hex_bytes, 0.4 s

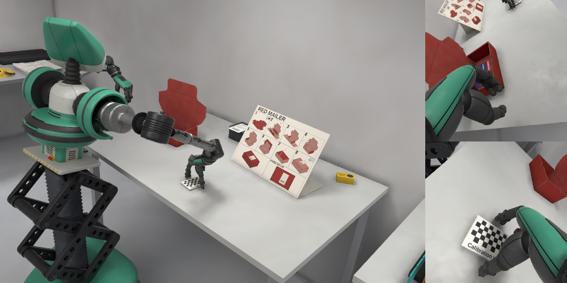R -23 838 1408, -1 100 1, -61 -1 79, 94, tips 15 -8 124, 23 101 126, 7 101 125, -10 40 66, -22 39 60. L -441 679 1935, -1 100 -1, -88 0 48, 26, tips 15 -26 124, 24 -67 125, 6 -67 126, -10 -40 66, -21 -39 60. Base. Camera 858, 3 42 91, 100 -6 0

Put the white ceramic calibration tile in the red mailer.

7FE804874800800800039800800800800800800800800800800800800800800800800800800800800800BBE800800800800800800800800800800800800800800800800800800
